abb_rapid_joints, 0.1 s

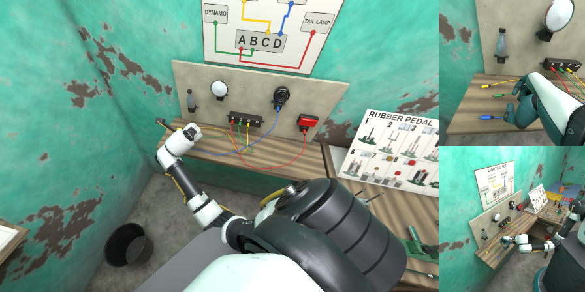R joints 17 -6 95 -43 -70 83, 559 -288 86, 52 2 -85, 26 -96 13, 10, tips 18 29 106, 18 65 108, 7 44 74, -10 40 66, -21 39 59. Torso joints 342. Base. Head -41 48. Camera 70 -54 639, 48 -43 -76, -65 -76 2
MoveAbsJ [17.3,-6.3,94.9,-42.5,-70.1,82.9], vmax, fine, tool0;
g_MoveTo 10.2;
Set_thumb [17.6,28.9,106.1];
Set_index [17.7,64.5,107.8];
Set_middle [6.6,43.6,73.7];
Set_ring [-9.8,40.2,65.9];
Set_little [-21.3,38.8,59.5];
Set_torso [342.4];
Set_base [0.0,0.0,0.0];
Set_head [-40.6,48.0];

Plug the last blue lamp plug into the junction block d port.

MoveAbsJ [17.8,-3.9,94.0,-31.2,-68.6,70.9], vmax, fine, tool0;
g_MoveTo 10.0;
Set_thumb [17.5,28.6,106.9];
Set_index [17.9,64.6,108.3];
Set_middle [6.6,43.6,73.9];
Set_ring [-9.9,40.2,65.2];
Set_little [-21.2,38.8,60.0];
